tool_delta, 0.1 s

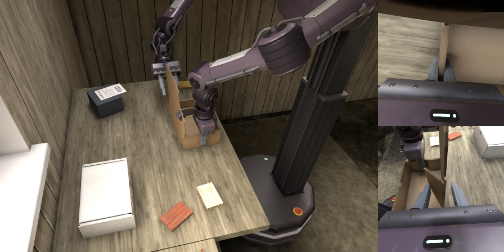R -63 625 891, 23 54 -81, -96 -1 -27, 44. L 58 733 738, 0 100 -1, -28 1 96, 9. Base. Camera 1565, 1 67 74, 100 -1 0

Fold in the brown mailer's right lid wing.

R499501501500500500500 L498499512500500500497 B500500500
